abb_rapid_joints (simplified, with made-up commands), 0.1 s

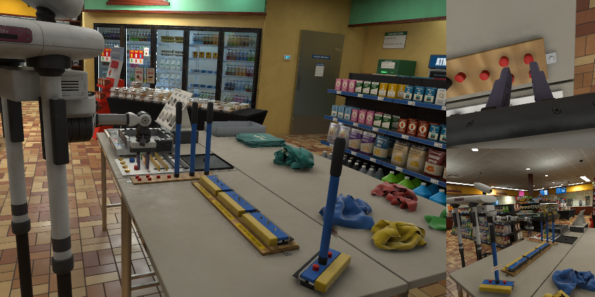R joints -80 83 92 104 96 90 91, 678 235 83, 0 -1 -100, -91 41 0, 27. Torso joints 675. Base. Camera -286 -1088 583, 73 64 -24, 66 -74 6
MoveAbsJ [-80.3,83.5,92.0,103.5,96.4,89.7,90.9], v10, fine, tool0;
g_MoveTo 27.4;
Set_torso [674.6];
Set_base [0.0,0.0,0.0];

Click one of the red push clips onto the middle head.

MoveAbsJ [-81.5,83.2,92.8,103.3,96.9,89.2,92.2], v150, fine, tool0;
Set_base [0.1,-0.3,0.0];
